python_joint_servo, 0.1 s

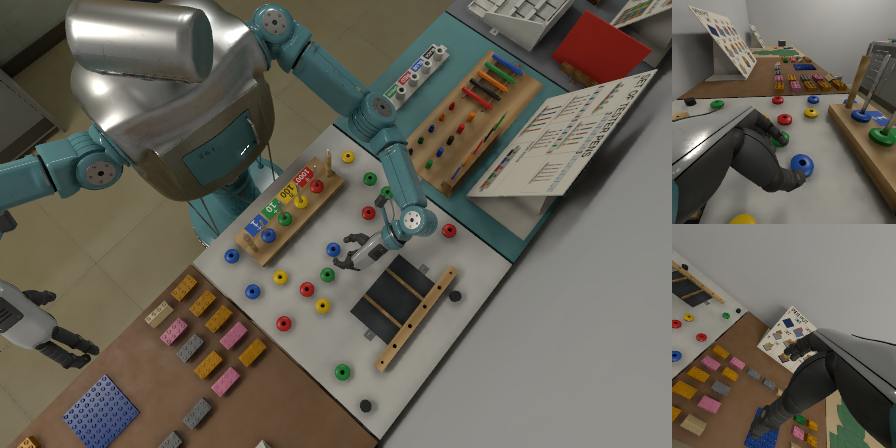R joints 30 114 25 105 113 -88 24, 394 -408 1218, 0 0 -100, 100 0 0, 96, tips 15 -12 123, 21 106 124, 4 106 125. L joints 78 17 -60 51 111 -85 -29, 539 55 867, -60 -23 -76, -36 93 0, 28, tips 15 -17 124, 15 -77 126, 6 -43 74. Torso joints 219. Base. Camera 709 -135 1882, -22 21 -95, 68 73 1
right.servo_j([0.516, 1.987, 0.440, 1.832, 1.968, -1.538, 0.415])
right.gripper.move(0.096)
right.move_thumb(0.015, -0.012, 0.123)
right.move_index(0.021, 0.106, 0.124)
right.move_middle(0.004, 0.106, 0.125)
left.servo_j([1.370, 0.301, -1.055, 0.887, 1.935, -1.489, -0.511])
left.gripper.move(0.028)
left.move_thumb(0.015, -0.017, 0.124)
left.move_index(0.015, -0.077, 0.126)
left.move_middle(0.006, -0.043, 0.074)
torso.move(0.219)
base.move(0.000, 0.000, 0.000)

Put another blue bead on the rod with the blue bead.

right.servo_j([0.516, 1.988, 0.441, 1.831, 1.969, -1.539, 0.414])
left.servo_j([1.341, 0.332, -1.088, 0.958, 1.942, -1.432, -0.493])
left.gripper.move(0.029)
left.move_middle(0.006, -0.043, 0.073)
